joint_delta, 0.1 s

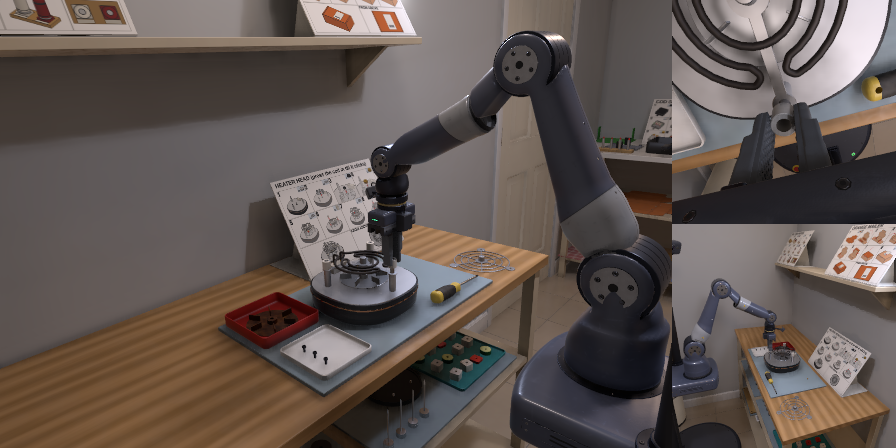R joints -1 32 85 0 62 2, 516 8 151, 1 0 -100, -2 -100 0, 19. Torso joints 539. Base. Camera -108 803 571, 67 -67 -31, -72 -69 -5

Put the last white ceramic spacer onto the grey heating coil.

R500505504500491500481 B500500500
